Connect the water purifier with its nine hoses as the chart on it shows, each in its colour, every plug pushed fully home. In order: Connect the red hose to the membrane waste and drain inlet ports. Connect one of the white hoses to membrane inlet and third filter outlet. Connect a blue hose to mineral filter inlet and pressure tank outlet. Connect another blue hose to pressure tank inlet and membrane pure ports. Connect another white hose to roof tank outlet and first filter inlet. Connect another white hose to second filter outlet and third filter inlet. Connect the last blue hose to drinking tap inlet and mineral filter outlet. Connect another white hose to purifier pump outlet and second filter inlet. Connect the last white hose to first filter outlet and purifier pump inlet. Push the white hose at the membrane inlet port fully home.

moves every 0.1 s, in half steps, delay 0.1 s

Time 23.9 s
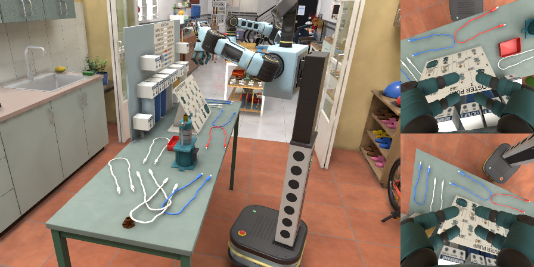C523 R551582745500600500519500402022t519481609i519519609m481519609r481481609e626543753 L506584687502600499449500414022t519519609i519481609m481481609r481519609e520543611

hold
hold
hold
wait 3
L501500494
hold
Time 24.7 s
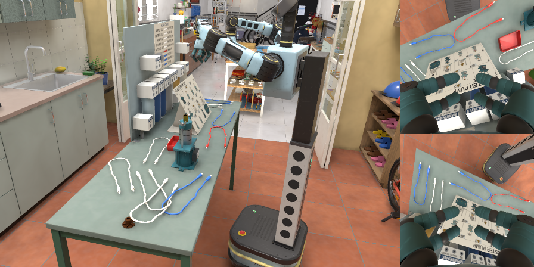C523 R551582745500600500519500402022t519481609i519519609m481519609r481481609e626543753 L506582688500600500444500417022t519519609i519481609m481481609r481519609e522543614

hold
hold
hold
B503500499
B510501495
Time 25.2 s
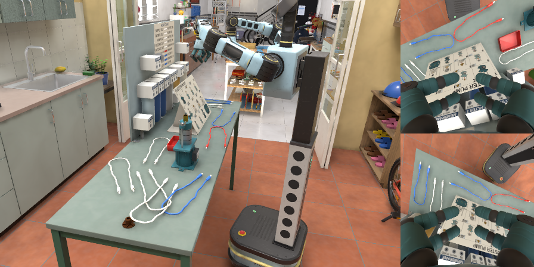C523 R551582745500600500519500402022t519481609i519519609m481519609r481481609e626543753 L506582688500600500444500417022t519519609i519481609m481481609r481519609e521543614

B521503489
B531504484
L490504501 B539505481
B544505478
B547505477
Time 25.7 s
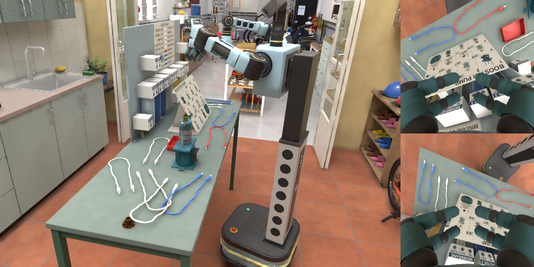C523 R543582754500600500514500401022t519481609i519519609m481519609r481481609e619542757 L494582699500600500439500420022t519519609i519481609m481481609r481519609e509543623

B546505477
B541505479
B534504483
B526503487
B516502492
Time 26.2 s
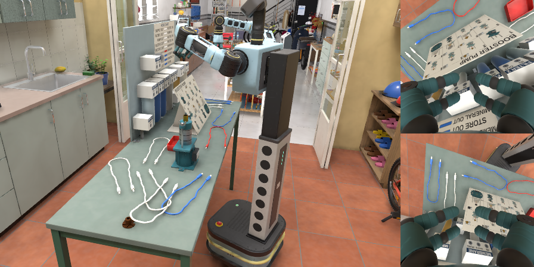C523 R532582768500600500507500400022t519481609i519519609m481519609r481481609e609543765 L479582717500600499434500425022t519519609i519481609m481481609r481519609e487542640

hold
hold
hold
hold
hold
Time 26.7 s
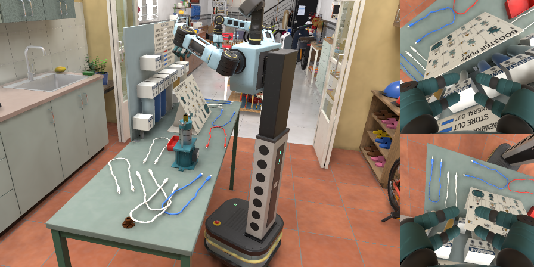C523 R532582769500600500506500400022t519481609i519519609m481519609r481481609e607543766 L479582718500600500433500426022t519519609i519481609m481481609r481519609e484542644

hold
hold
hold
hold
R502500495500506500500 L502504495500508500500t500507502i500493502m500493502r500508502
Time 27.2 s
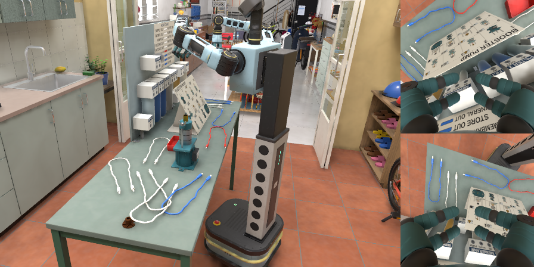C523 R532582769500600500506500400022t519481609i519519609m481519609r481481609e607543766 L478582719500600499433500426022t519519609i519481609m481481609r481519609e484543644

R501502497500516500500 L500512496500516500500
R499504498500528500500 L501524497500532500500
R500504496500538500500 L503534497500546500500i500497500
R502506495500546500500 L504546494500564500500m500498500r500501500
R504506494500550500500 L506554493500576500500m500499500
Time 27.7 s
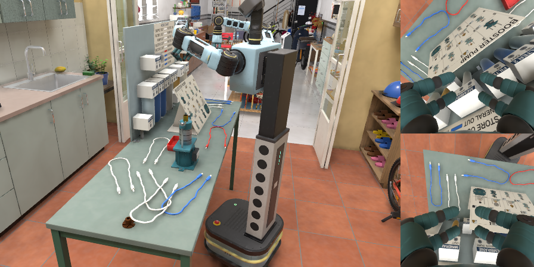C523 R532583769500600500488500401022t519481609i519519609m481519609r481481609e607543767 L478587719500600499419500441036t519526611i519474611m481474611r481526611e483545644

R504506494500548500500 L504558494502582499500e485528495
R502504495500544500500 L505560496502582499500
R502504495500540500500 L505556496503578501500
R502504495500536500500 L504550494501568502500
R503504497500530500500e501494497 L502536495500554500500
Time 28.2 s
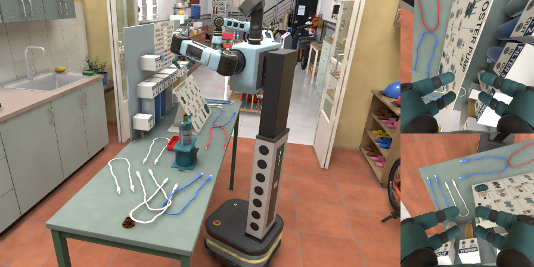C523 R532585769500600500456500410022t519481609i519519609m481519609r481481609e607543767 L479599719500600500400500496036t519526611i519474611m481474611r481526611e479551642

R503502497500524500500 L502528495500540500500
R503500497502518499500 L503518497500526500500
R502500495502512499500 L503512497500516500500
L503504497500508500500
L500500496
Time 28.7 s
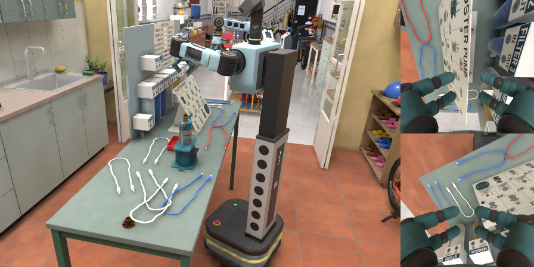C523 R532585769500600500443500418022t519481609i519519609m481519609r481481609e608542766 L480604719500600500402500521036t519526611i519474611m481474611r481526611e478554642

hold
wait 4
R499498496
hold
hold
R500498496
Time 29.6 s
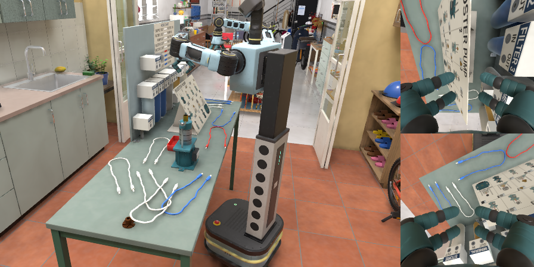C523 R532585769500600500443501418022t519481609i519519609m481519609r481481609e608542766 L480604718500600500402500522036t519526611i519474611m481474611r481526611e478554642

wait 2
L501510497
L501524497
L501544497
L501558497502502499500e496522501
L503566497
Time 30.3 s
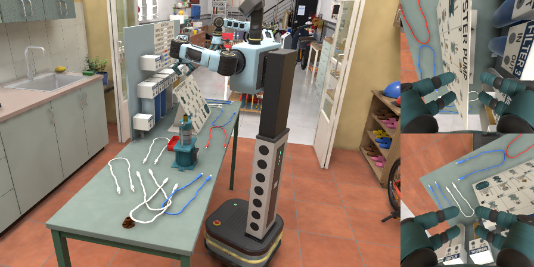C523 R532585769500600500443501418022t519481609i519519609m481519609r481481609e608542766 L480609719500600500402500522036t519526611i519474611m481474611r481526611e478556642

L507566495
L510558494
L510550494
L509536494
L507524495
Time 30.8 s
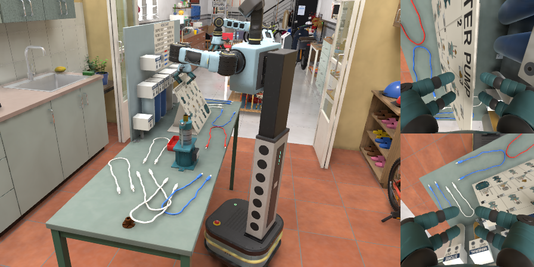C523 R532585769500600500443501418022t519481609i519519609m481519609r481481609e608542766 L481622718500600500403500522036t519526611i519474611m481474611r481526611e477562641

L505512496
hold
hold
Lt500497498i500503498m500503498r500497498
hold
Li500503498
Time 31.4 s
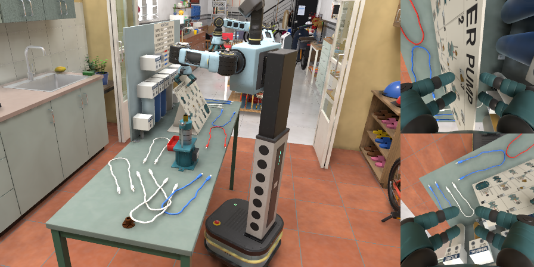C523 R532585769500600500443501418022t519481609i519519609m481519609r481481609e608542766 L482625718500600501403500522034t519525610i519475610m481475610r481525610e477563641

Lt500495499i500505499m500504499r500496499
Lt500495500i500505500m500505500r500495500
Lt500495500i500505500m500505500r500495500
Lt500495500i500505500m500505500r500495500
Lt500495500i500505500m500505500r500495500
Lt500495500i500505500m500505500r500495500
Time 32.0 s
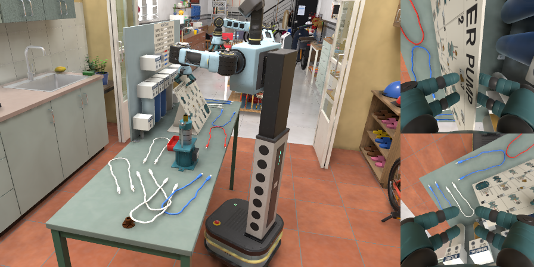C523 R532585769500600500443501418022t519481609i519519609m481519609r481481609e608542766 L482625718500600501403500522019t519518609i519482609m481481609r481519609e477563641

Lt500495500i500505500m500505500r500495500
Lt500495500i500505500m500505500r500495500
Lt500495500i500505500m500505500r500495500
Lt500501500i500505500m500505500r500495500
Lt500502500i500505500m500505500r500495500
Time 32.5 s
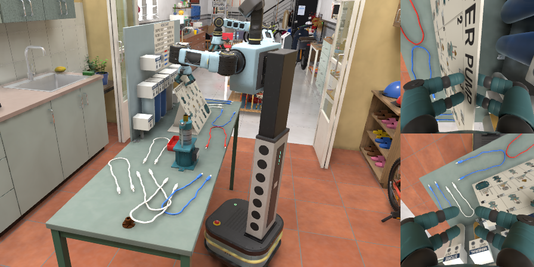C523 R532585769500600500443501418022t519481609i519519609m481519609r481481609e608542766 L482625718500600501403500522005t519510609i519489609m481488609r481511609e477563641

Li500499500m500500499r500497500
Lt500495497i500505496m500505496r500495495
Lt500490494i500510491m500510491r500489490
Lt500489492i500514488m500514488r500486486
Lt500491493r500486488
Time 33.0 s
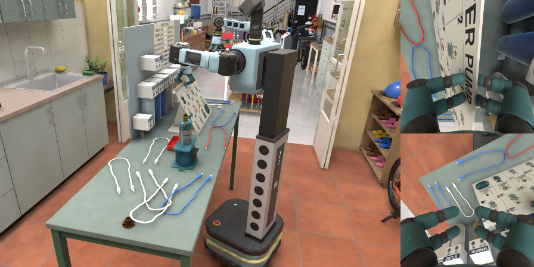C523 R532585769500600500443501418022t519481609i519519609m481519609r481481609e608542766 L482625718500600501403500522002t519509608i519491608m481491608r481509609e477563641

hold
Li500513490m500513490
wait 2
L502500493500498504500
L504500488
L510500481
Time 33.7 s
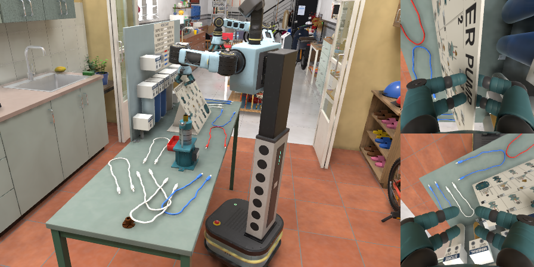C523 R532585769500600500443501418022t519481609i519519609m481519609r481481609e608542766 L482625718501600500402501522001t519509608i519492608m481492608r481508609e477563641

L516500474
L521500466
L527502459
L531502453e485488467
L534502450
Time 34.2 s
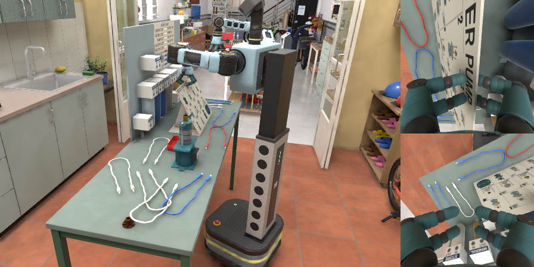C523 R532585769500600500443500418022t519481609i519519609m481519609r481481609e608542766 L485624713500600500402500521001t519509608i519492608m481492607r481508609e474563637

R500498496501502502500 L534502450
L533502453
L529502459
R501498497500500500500 L524502467
L518502474
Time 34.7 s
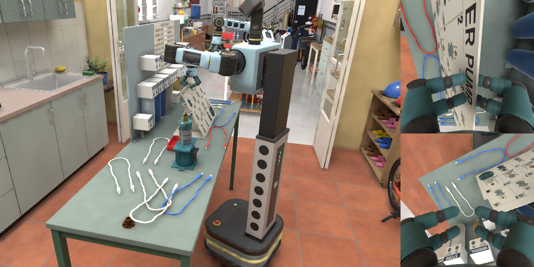C523 R532585769500600500442500419022t519481609i519519609m481519609r481481609e608542766 L492624704500600500402500521001t519509608i519492608m481492607r481508609e472561630

L512502480t500493495i500510493m500510493r500489491
Lt500498498i500504498m500503498r500496497
Lt500501500i500499500m500499500r500501500
Lt500503500i500497500m500497500r500503500
L503500497t500505500i500495500m500495500r500505500
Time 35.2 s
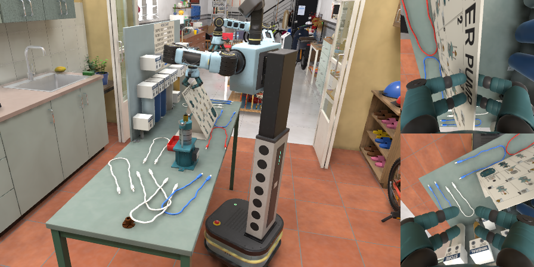C523 R532585769500600500442500419022t519481609i519519609m481519609r481481609e608542766 L494625701500600500402500521003t519510608i519491608m481491608r481510609e471561628

Lt500516501i500483501m500483501r500517500
Lt500515502i500484503m500484503r500516501
hold
Li500495502r500505501
R500500496 Lt500501501m500498501
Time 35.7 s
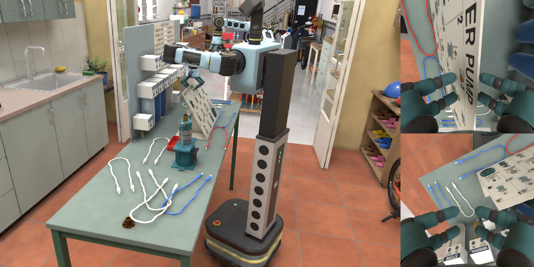C523 R532585769500600500442500419022t519481609i519519609m481519609r481481609e608542766 L494625701499600500402499521034t519526610i519475610m481475610r481525610e471561628

L501496497
L497482497
L493466498
L489454500
L489448500t500497498i500503498m500503498r500497498
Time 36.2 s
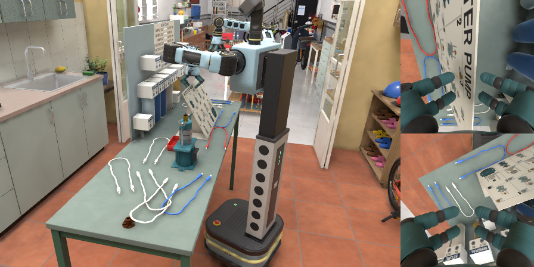C523 R532585769500600500442500419022t519481609i519519609m481519609r481481609e608543766 L493621701499600500402499521037t519527611i519474611m481474611r481526611e471560628

L493434498
L497420497t500497499m500503499r500496499e506462498
L501410497t500495500i500504500m500504500r500495500
L503410497t500495500i500505500m500505500r500495500
L503436497t500497498i500505498m500505498r500495498
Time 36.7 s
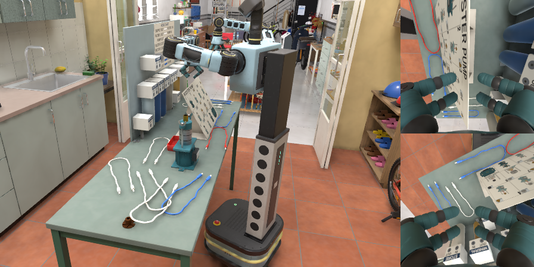C523 R532585769500600500442500419022t519481609i519519609m481519609r481481609e608542766 L492606701499600500402499521028t519521609i519478609m481478609r481522609e472553627

Lt500499500i500502500m500502500r500498500
Li500501500m500501500
hold
hold
hold
R509498494500492500500 L503494497500492500500
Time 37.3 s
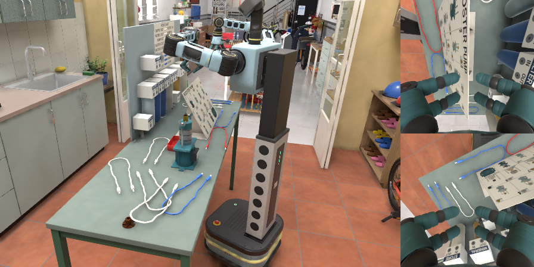C523 R532585769500600500442500419022t519481609i519519609m481519609r481481609e608542766 L492600701499600500402499521022t519520609i519481609m481481609r481519609e472550627

R513500489500482500500 L507488495500482500500
R513502478499468498500 L513480495500468500500
R509506462499454498500 L519474495500454500500
R501512442499440496500 L522470496500436500500e510474505
R493516428498430494500 L522468496500424500500
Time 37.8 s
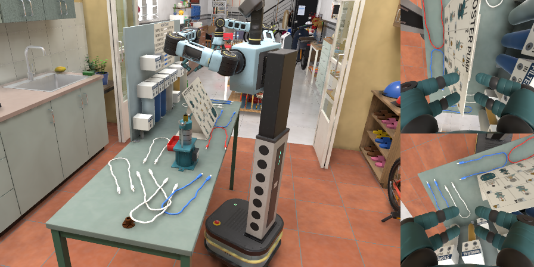C523 R534586766500600500456500410022t519481609i519519609m481519609r481481609e609543767 L494597701499600500400499505022t519520609i519481609m481481609r481519609e473549628

R484518420498430494500e464488497 L520472501500416500500
R479516424498436494500e457484495 L517478504499412498500
R480514439499452496500 L514486509499410496500
R485510456499466496500 L511492511499410496500
R492504473 L510494513499410496500
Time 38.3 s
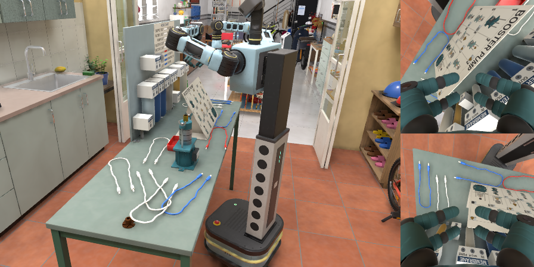C523 R531589751504600500502500400022t519481609i519519609m481519609r481481609e603542766 L498592702500600499415499447022t519520609i519481609m481481609r481519609e476543630

L508494514499410498500e512484515
L508494514499412498500e513482512
L508494514501414497500e513482510
L509494512501422497500
L506496509501434497500
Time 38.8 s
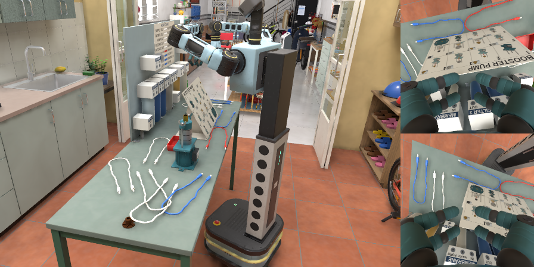C523 R530590748505600500510500400022t519481609i519519609m481519609r481481609e601541766 L500591705503600498466499406022t519520609i519481609m481481609r481519609e478540632

L504496505501450497500
L503498503501466497500
R501500497 L502498499502480499500
hold
L501498497500498500500
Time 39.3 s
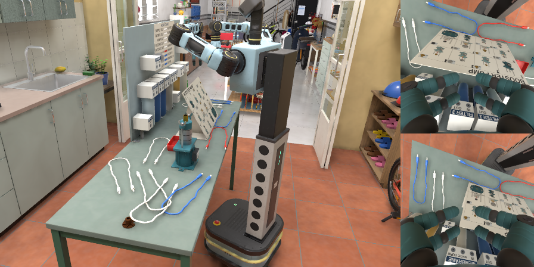C523 R530590748505600500509500400022t519481609i519519609m481519609r481481609e601541766 L501590707505600500501500400022t519520609i519481609m481481609r481519609e479539633

hold
hold
hold
B499500502
B497498508
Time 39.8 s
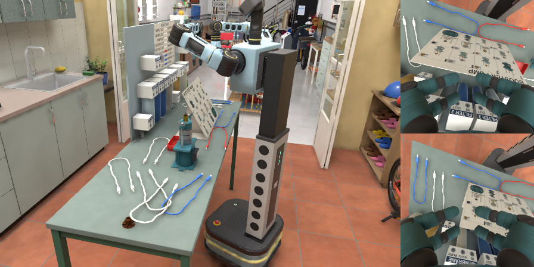C523 R530590748505600500509500400022t519481609i519519609m481519609r481481609e601541766 L501590707505600500502500400022t519520609i519481609m481481609r481519609e479539633

B494496517
B491495527
B488493535
B485491543
B482489551
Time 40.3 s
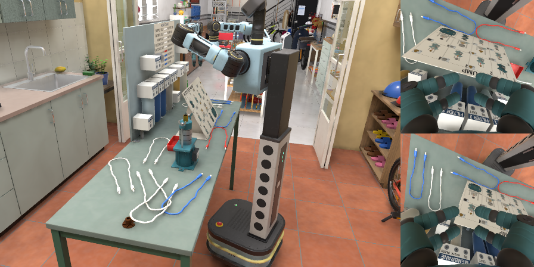C523 R526590744505600500517500401022t519481609i519519609m481519609r481481609e596541767 L500590701505600500510500400022t519520609i519481609m481481609r481519609e485539625

B480488559
B478487565
B476486569
B475484574
B474483578
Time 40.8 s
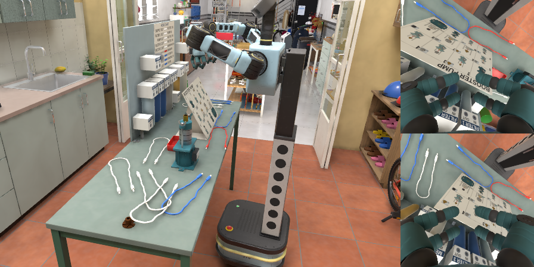C523 R518590728505600502539500408022t519481609i519519609m481519609r481481609e581541766 L503590680505600502532500405022t519520609i519481609m481481609r481519609e505539602

B473483580
B472483581
B472482581
B473482581
B473483579
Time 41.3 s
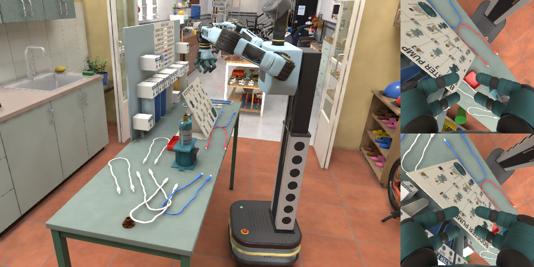C523 R514590705504600503565500424022t519481609i519519609m481519609r481481609e562541760 L513590655504600503559500419022t519520609i519481609m481481609r481519609e538539581

B474484576
L503500499 B476485572
B477486567
B479487561
B481488555
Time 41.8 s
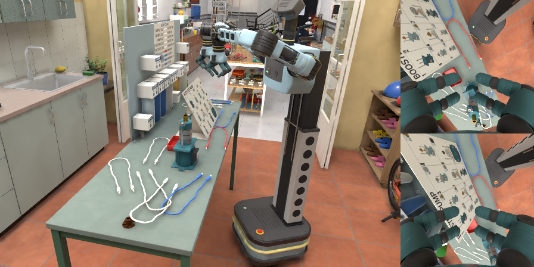C523 R516590683503600504583500445022t519481609i519519609m481519609r481481609e547541750 L529590635503600504579500439022t519520609i519481609m481481609r481519609e573539571

B484490548
B486492539
B489494531
B492496522
B496498513
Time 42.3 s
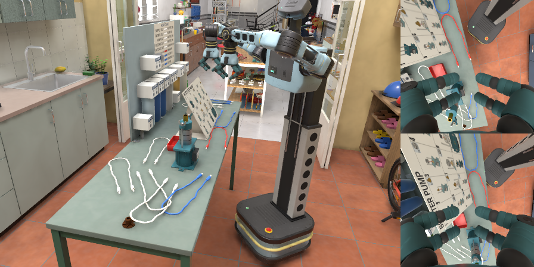C523 R520590671502600505591500460022t519481609i519519609m481519609r481481609e539541742 L541590626502600504588500453022t519520609i519481609m481481609r481519609e596539570

hold
hold
hold
hold
hold
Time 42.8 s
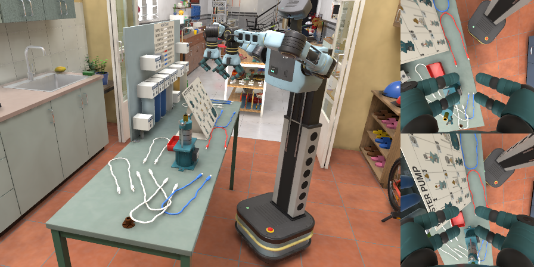C523 R520590669502600505592500462022t519481609i519519609m481519609r481481609e538541740 L543590624502600504589500455022t519520609i519481609m481481609r481519609e599539570

R498500493500494500500 L506512500500498500500
R489504485500488500500 L503528497500496500500
R481508476500484500500 L501554496500492500500
R478510473500482500500 L501576493500488500500
R480508475500482503500 L501604493500482500500e492538488
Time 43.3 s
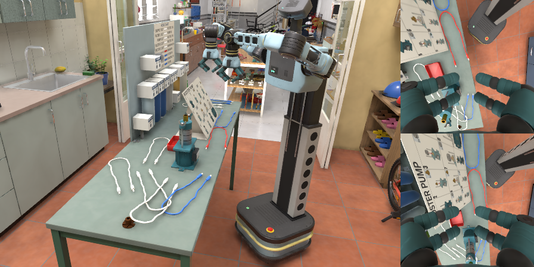C523 R519591667502600505594499467022t519481609i519519609m481519609r481481609e537541738 L543595624502600504590500457022t519519609i519481609m481481609r481519609e598541570

R484506479500482503500 L502626491502478501500e489546488
R490504487 L501640490502476501500e487552491
L502648491502474501500
R500500497 L501650490499474502500
L501650490499474502500
